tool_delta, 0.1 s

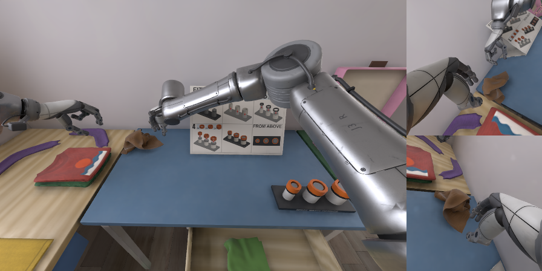R -196 405 549, -3 100 2, -72 -3 69, 37, tips 14 24 134, 26 77 135, 6 77 135, -11 44 71. L -417 324 461, 20 94 28, -54 34 -77, 40, tips 14 -23 134, 25 -79 135, 7 -79 135, -11 -43 72. Base. Head 0 38. Camera 1256, 0 62 79, 100 0 0

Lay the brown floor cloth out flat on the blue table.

R506520522503499501501t500500500i500500500m500499499r500500500 L500500500500500500499t500499499i500500500m500500500r500500500 B500500500
